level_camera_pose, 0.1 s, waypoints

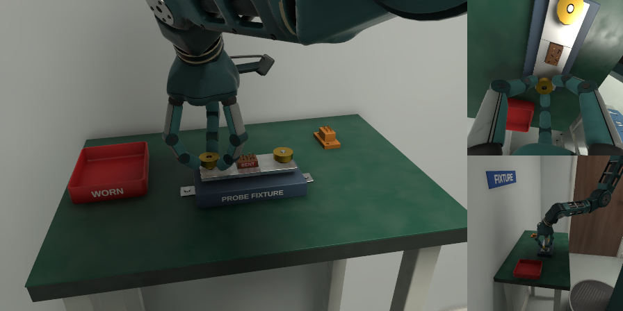R -44 267 485, 0 100 -1, -10 -1 -99, 28, tips 0 -23 152, 20 11 152, -19 11 151. Base. Camera 326, -2 48 88, 100 4 0
R489567371500600499490499401028t500500500i500500500m500500500 B500500500

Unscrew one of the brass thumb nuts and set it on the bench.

R489566371500600499446499416040t500493500i506503500m496503501
